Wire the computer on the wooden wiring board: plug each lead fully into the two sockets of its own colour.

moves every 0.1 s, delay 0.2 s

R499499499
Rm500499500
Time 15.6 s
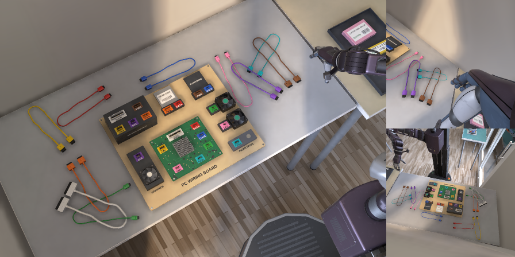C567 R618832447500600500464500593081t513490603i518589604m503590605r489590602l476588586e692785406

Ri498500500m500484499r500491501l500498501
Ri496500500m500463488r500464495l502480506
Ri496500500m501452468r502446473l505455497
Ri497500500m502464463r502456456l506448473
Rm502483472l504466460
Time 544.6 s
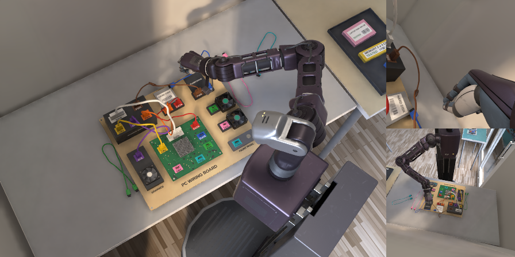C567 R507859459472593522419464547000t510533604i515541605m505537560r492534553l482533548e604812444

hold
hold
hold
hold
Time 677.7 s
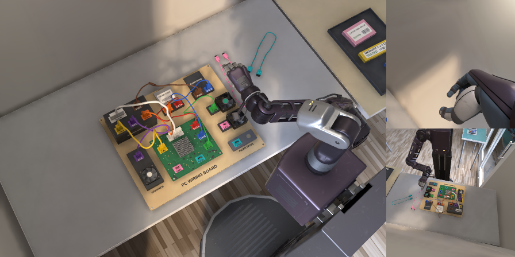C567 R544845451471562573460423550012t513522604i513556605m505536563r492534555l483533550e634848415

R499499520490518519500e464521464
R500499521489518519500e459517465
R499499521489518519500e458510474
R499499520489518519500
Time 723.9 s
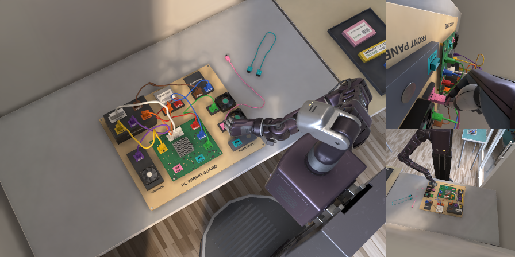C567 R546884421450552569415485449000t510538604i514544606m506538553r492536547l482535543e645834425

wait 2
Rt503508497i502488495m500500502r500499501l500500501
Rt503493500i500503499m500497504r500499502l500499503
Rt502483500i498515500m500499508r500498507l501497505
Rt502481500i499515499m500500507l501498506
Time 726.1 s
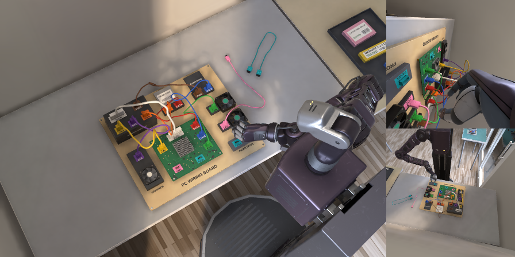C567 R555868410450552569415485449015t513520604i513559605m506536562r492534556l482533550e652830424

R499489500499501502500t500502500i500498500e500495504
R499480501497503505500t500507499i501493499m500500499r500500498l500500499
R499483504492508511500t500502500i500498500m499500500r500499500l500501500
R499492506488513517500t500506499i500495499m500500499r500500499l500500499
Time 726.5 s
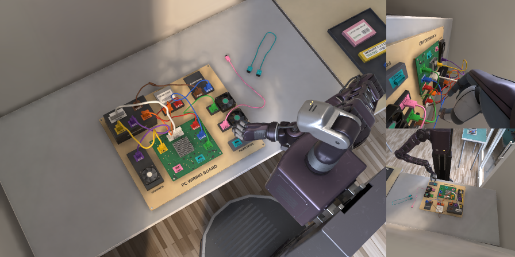C567 R555865410450552569415483451014t513520604i513558605m506536562r492534556l482533550e652829425

R500498509486516520500t499498501i499502501m500500501r500500501l500500501
R500500512486516520500t500498500
R499500514485516520500e500512489
R499500516485516520500t500499500i500501500
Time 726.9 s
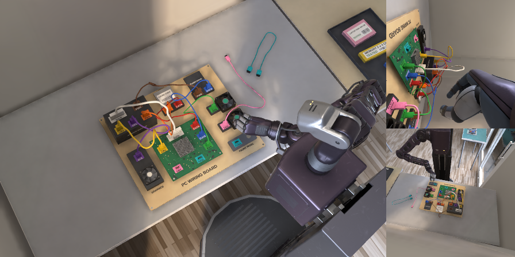C567 R555862413450552569415456472009t513524604i513555605m506536562r492534555l482533550e654831421

R499500518484517519500
R499500519484517518500
R499499521483517517500
R499499523483517517500
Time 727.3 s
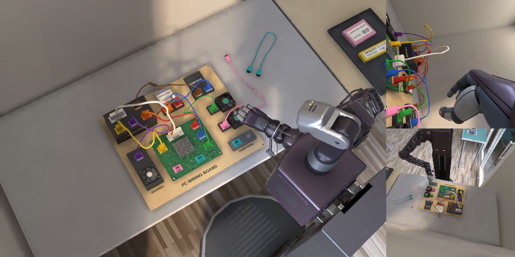C567 R555862421452555569431429508012t513522604i513557606m506536562r492534556l482533550e653838415

R499499524483517517500
R499500525483517516500e493515484
R499500526483518515500e494518478
R500499528483518515500e491520475
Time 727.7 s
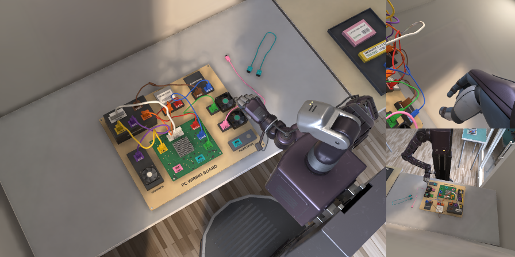C567 R555862430454559566452421537012t513522604i513557606m506536562r492534556l482533550e651841413

R499499529483518514500e487522472
R499499529482519514500e481522473
R499499531482519514500e474522472
R499499532483519513500e467522473
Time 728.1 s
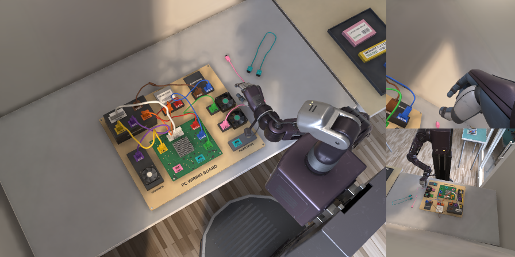C567 R555862444457567561487429569012t513522604i513557606m506536562r492534556l482533550e645852400

R500499533483520512500e460520477
R499498534482521511500e450518478
R499498533483521511500e445513486
R499499534484522510500
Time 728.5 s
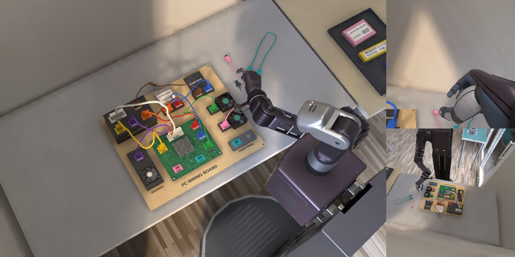C567 R555862456460574555516447583012t513522604i513557606m506536562r492534556l482533550e634858392

R498499535484522510500
R498498535485523509500e440494509
R499500533486524509500e436490504
R499504531487525508500e436484505
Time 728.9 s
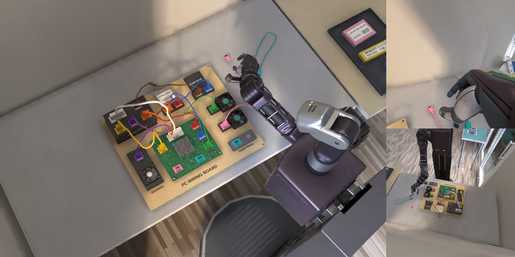C567 R555862470465580548549472583012t513522604i513557606m506536562r492534556l482533550e612861391

R499513529489526507500e444479510
R499522524491525506500e457478514
R498534516494521505500e480485516
R499542509496516503500e499493518
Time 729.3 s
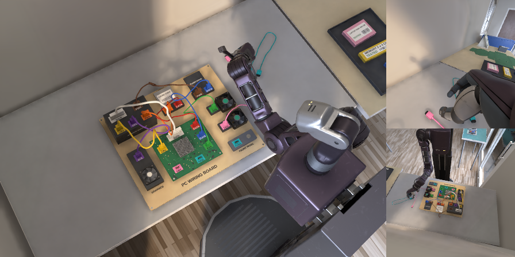C567 R555866483472585544578494562012t513522604i513557606m506536562r492534556l482533550e587855394

R501540504498509501500e510499515
R501529501e512502510
R501516499
R500505498501500500500
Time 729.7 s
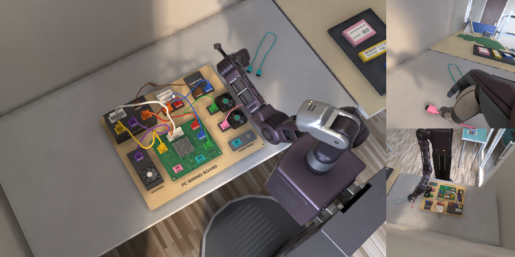C567 R555882487477587544589500546012t513522604i513557606m506536562r492534556l482533550e583851401

hold
hold
R500499500
hold
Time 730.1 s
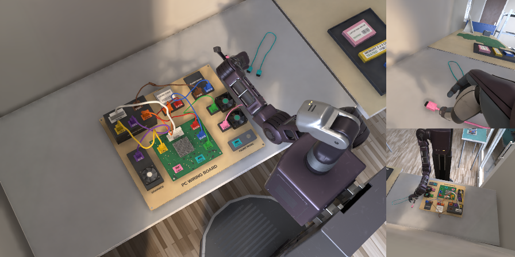C567 R555885487477586545589500546012t513522604i513557606m506536562r492534556l482533550e585852401

R498501502
R495505507e501495511
R493511511500499500500
R493517514501498500500
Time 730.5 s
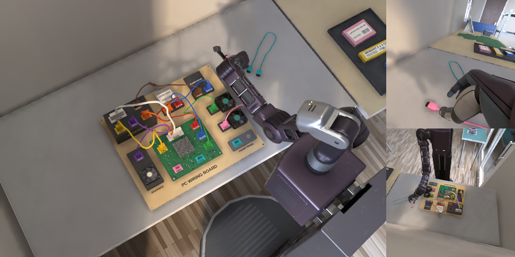C567 R554886488477586545589500546012t513522604i513557606m506536562r492534556l482533550e585851404

R494518510
R497516504
R499510500
Re503499503
